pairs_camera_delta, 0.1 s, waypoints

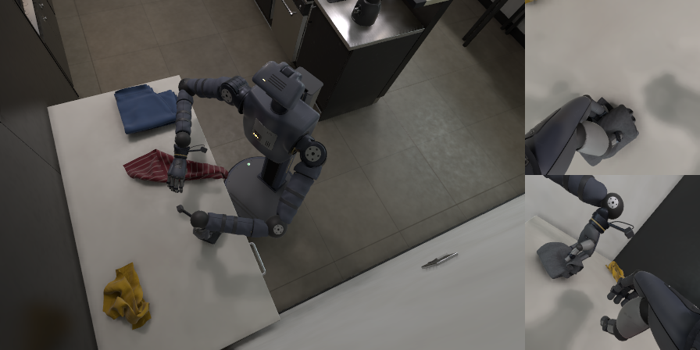R -381 58 1450, -14 81 57, -2 57 -82, 30, tips 15 24 124, 21 69 125, 4 69 125, -13 70 122, -28 72 109. L -260 223 1437, 25 -18 95, 46 -85 -28, 5, tips 20 -40 123, 19 -62 126, 3 -59 125, -13 -54 122, -28 -56 110. Base. Camera 2252, 11 -41 -90

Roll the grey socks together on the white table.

R: position x=+0 y=+0 z=+0 grip=-1 thumb thumb_x=+0 thumb_y=+0 thumb_z=+0 index index_x=+0 index_y=+1 index_z=+0 middle middle_x=+0 middle_y=+0 middle_z=+0 ring ring_x=+0 ring_y=+0 ring_z=+0 little little_x=+0 little_y=+0 little_z=+0 | L: position x=-5 y=+9 z=+3 rotation rx=+3.0 ry=+1.2 rz=-1.0 grip=-4 thumb thumb_x=+2 thumb_y=-37 thumb_z=-22 index index_x=+1 index_y=+25 index_z=-11 middle middle_x=+2 middle_y=+12 middle_z=-5 ring ring_x=+0 ring_y=+1 ring_z=-1 little little_x=+0 little_y=+1 little_z=+0 | base forward=+0 left=+0 turn_left=+0.0
